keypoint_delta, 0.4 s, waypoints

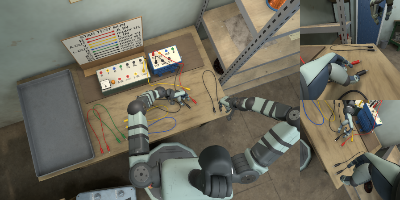R 412 1297 267, 17 94 -28, -54 33 78, 17, tips 13 19 104, 12 60 105, 6 36 62, -8 34 55. L 216 1415 334, 50 70 -51, -72 1 -69, 16, tips 13 -19 105, 13 -60 105, 6 -36 62, -8 -34 55. Base. Camera 2268, 0 97 24, 100 0 0

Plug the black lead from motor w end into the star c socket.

R500500500500500500500500500t500500500i500500500m500500500r500501500 L509508490506499507493500495t501492499i500507499m500500499r500500500 B500500500
